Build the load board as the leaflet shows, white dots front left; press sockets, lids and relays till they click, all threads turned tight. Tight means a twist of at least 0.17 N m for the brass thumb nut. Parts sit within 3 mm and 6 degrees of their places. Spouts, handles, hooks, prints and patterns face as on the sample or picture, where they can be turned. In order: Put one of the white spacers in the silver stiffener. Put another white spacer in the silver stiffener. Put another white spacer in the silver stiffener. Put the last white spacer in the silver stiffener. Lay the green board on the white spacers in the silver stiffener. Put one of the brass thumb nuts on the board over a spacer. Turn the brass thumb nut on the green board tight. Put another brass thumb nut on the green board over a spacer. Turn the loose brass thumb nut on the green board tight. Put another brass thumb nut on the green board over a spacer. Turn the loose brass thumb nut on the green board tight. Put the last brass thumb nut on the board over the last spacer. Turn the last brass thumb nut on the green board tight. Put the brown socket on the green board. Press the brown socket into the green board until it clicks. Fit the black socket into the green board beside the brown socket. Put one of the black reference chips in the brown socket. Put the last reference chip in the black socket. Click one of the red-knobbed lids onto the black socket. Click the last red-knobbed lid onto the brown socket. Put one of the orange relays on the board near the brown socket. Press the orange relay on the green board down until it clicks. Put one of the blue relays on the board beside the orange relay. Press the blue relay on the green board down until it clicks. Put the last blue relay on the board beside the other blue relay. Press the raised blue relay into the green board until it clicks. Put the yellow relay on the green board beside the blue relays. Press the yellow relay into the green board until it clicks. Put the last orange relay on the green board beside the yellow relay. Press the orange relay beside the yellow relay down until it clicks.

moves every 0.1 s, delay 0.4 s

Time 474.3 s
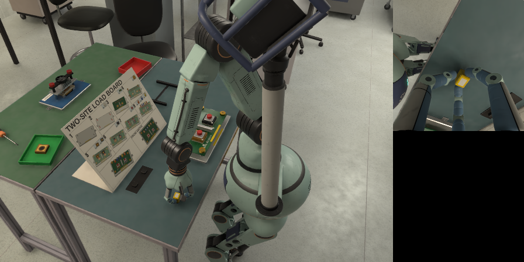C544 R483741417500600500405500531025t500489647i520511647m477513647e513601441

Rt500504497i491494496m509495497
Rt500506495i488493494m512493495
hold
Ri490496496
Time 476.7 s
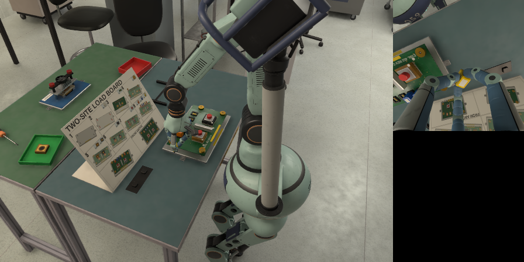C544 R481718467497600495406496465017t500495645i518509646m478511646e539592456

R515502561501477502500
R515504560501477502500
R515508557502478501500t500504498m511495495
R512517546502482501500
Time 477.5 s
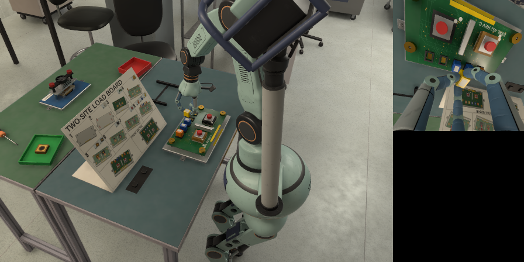C544 R492721518494600493451491413017t500495645i518509646m479511646e527597474

R500503499
hold
hold
hold
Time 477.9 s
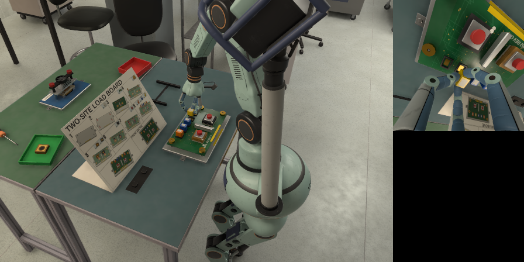C544 R494729526494600493459491409017t500495645i518509646m479511646e523600481

Rt500503498i489495495
hold
hold
R500501500500499500500
R500504500500498499500
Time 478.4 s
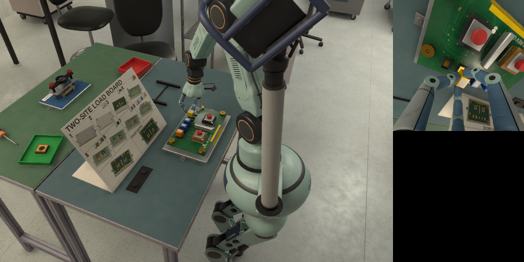C544 R494730525494600493459492409017t500494645i518509646m479511646e523600481

R499505500
R499505500
R500505500500500499500
R501505500
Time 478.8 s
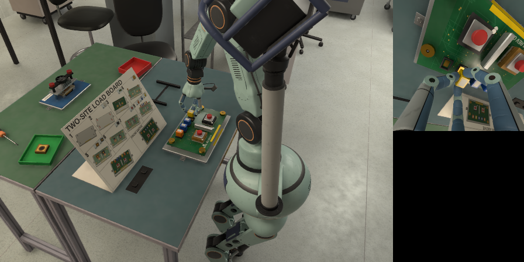C544 R494730525495600493460492409017t500494645i518509646m479510646e523600482

R500504500
hold
Ri490497496m510496496
hold
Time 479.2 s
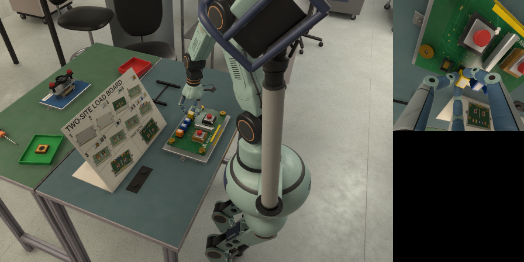C544 R494732526496600493460492408017t500494645i518508646m479510645e521601483

hold
Rt500502499i495499498m505498498
Rt500499500i499500500m501500500
R500501499t500498500i502501500m498501500
Rt500496500i503502500m497502500
Rt500483500i509506500m491506500
R500500500t500482501i509508501m490508501
R500495500i505505501m495505501
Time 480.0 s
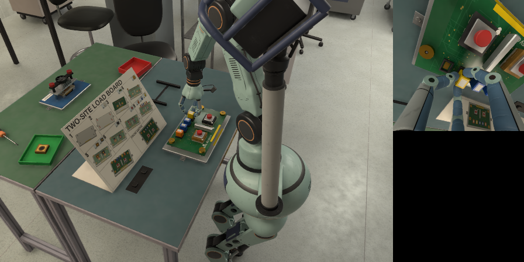C544 R494732526496600493460492408019t500492645i519508646m478510645e521601483

R500490500i499501501m501501501
R499487498502500500500t500498500i497499500m506497500
R497486496503500499500t500499500m506497500
R496490494504500498500
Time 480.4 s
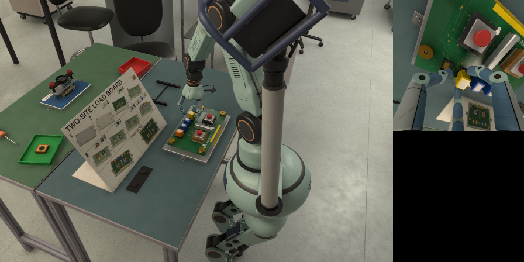C544 R494732525496600493460492409045t500475646i527515646m469517646e522601483

R496495494504500498500
R497498497503500499500
hold
hold
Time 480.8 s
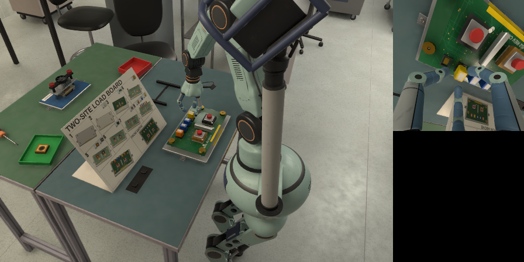C544 R493727524498600497460497408040t500473646i524514646m475514646e524598477

Rt500504500i496498500m504498500
hold
Rt500504500i496498500
Rt500504500i496498500m504498500
Rt500504500i496498500
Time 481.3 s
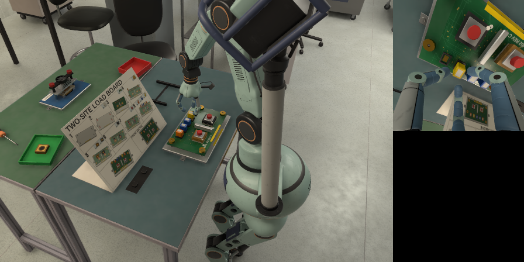C544 R492726523499600500460500408038t500473646i524513646m476514646e524598476

Rt500504500i496498500m504498500
Rt500504500i496498500m504498500
Rt500504500i496498500m504498500
Rt500504500i496497500m504498500
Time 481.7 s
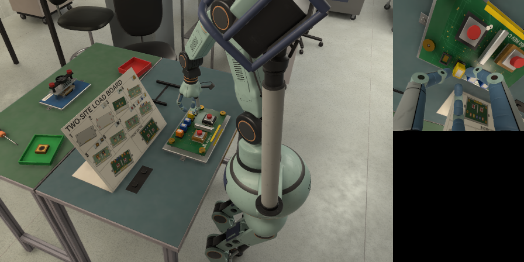C544 R492726523499600500460499408029t500478646i519511646m480512646e524598476

Rt500504500i496497500m504498500
Rt500504500i496497500m504498500
Rt500504500i495498500m504498500
Rt500504500i495498500m504497500
